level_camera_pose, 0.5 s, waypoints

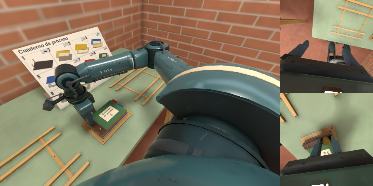R -211 415 290, 0 100 0, -71 1 70, 32. L -390 144 -149, 0 100 0, 59 0 81, 110. Base. Head -54 43. Camera 466, 0 68 73, 100 0 0
R447604322500600500429501570032 L403536213500600500559500581110 B500500500 E500500

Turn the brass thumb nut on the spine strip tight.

R447603322501600499404501473032
